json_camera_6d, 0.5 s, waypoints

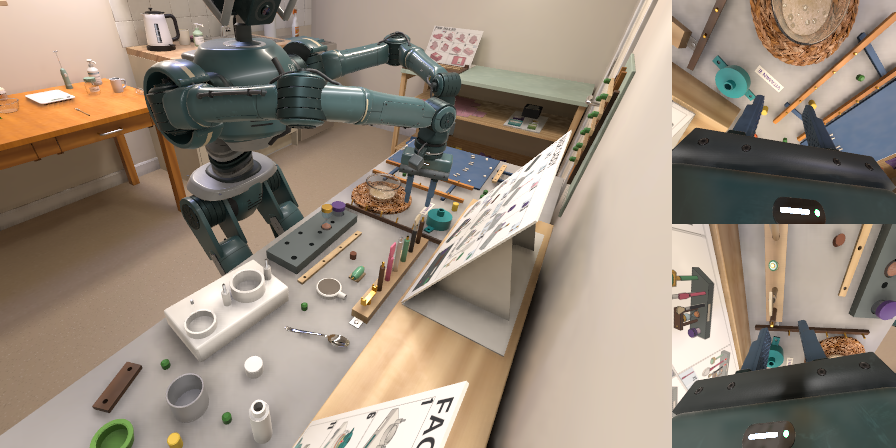R 202 -62 855, -6 80 59, -95 -23 22, 39. L 289 -204 1052, -4 81 58, 8 -58 81, 54. Base. Camera 605, 4 -81 -59
{"right": {"position": [0.202, -0.062, 0.855], "rotation": [-0.308, 0.550, -0.776, -0.950, -0.226, 0.217], "gripper": 0.039}, "left": {"position": [0.289, -0.204, 1.052], "rotation": [-0.996, -0.074, 0.042, 0.077, -0.576, 0.814], "gripper": 0.054}, "base": [0.000, 0.000, 0.000]}

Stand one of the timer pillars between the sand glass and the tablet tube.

{"right": {"position": [0.209, -0.037, 0.871], "rotation": [-0.331, 0.543, -0.772, -0.942, -0.234, 0.239], "gripper": 0.039}, "left": {"position": [0.289, -0.204, 1.051], "rotation": [-0.996, -0.076, 0.038, 0.075, -0.571, 0.818], "gripper": 0.054}, "base": [0.000, 0.000, -0.001]}
